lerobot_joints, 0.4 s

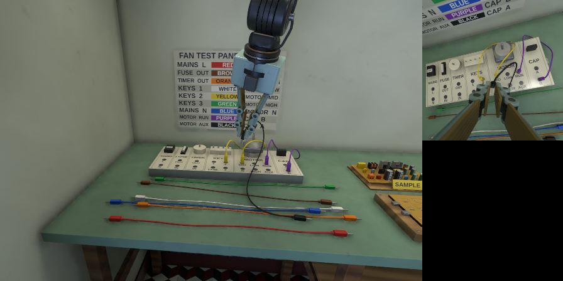R joints 67 41 122 42 -3 -1, 310 -702 180, 10 -33 -94, -93 30 -20, 11. Torso joints 241. Base. Camera 361 2 416, 8 -93 -36, -100 -8 1
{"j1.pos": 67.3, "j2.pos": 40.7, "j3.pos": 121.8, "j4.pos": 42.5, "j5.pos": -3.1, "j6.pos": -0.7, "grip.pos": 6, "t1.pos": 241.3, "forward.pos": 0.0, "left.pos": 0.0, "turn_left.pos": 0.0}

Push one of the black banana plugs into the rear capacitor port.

{"j1.pos": 72.5, "j2.pos": 41.1, "j3.pos": 128.1, "j4.pos": 27.2, "j5.pos": -18.2, "j6.pos": -3.4, "grip.pos": 0, "t1.pos": 241.3, "forward.pos": -0.2, "left.pos": 0.0, "turn_left.pos": 0.0}
